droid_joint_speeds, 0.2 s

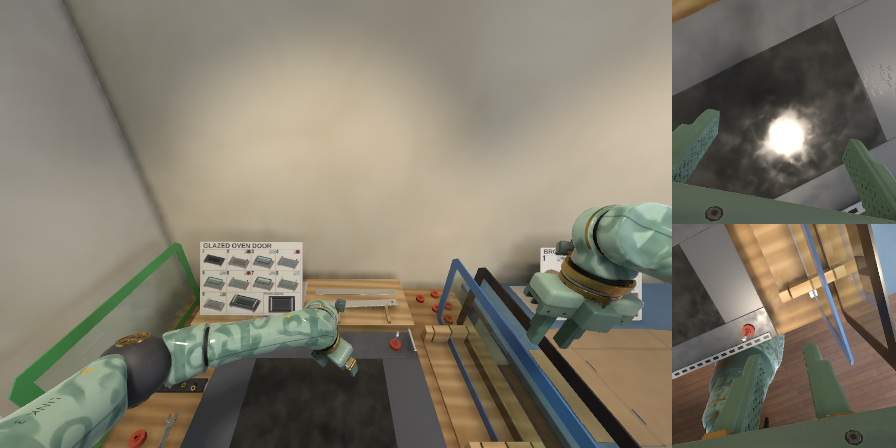R joints 68 76 -59 121 135 -126 99, 345 -366 486, -1 0 -100, -19 -98 1, 32. L joints 58 15 -87 85 72 -80 57, 447 -1 244, 22 -19 -96, -63 -78 1, 100. Torso joints 555. Base. Head 0 30. Camera 108 0 848, 87 0 -50, 0 -100 0

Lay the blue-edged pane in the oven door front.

[-0.29, -0.32, 0.08, -0.79, -0.53, 0.21, -0.93, 0.71, 0.00, 0.00, 0.00, 0.00, 0.00, 0.00, 0.01, 0.09, 0.000, 0.000, 0.000, 0.00, 0.00, 0.00]
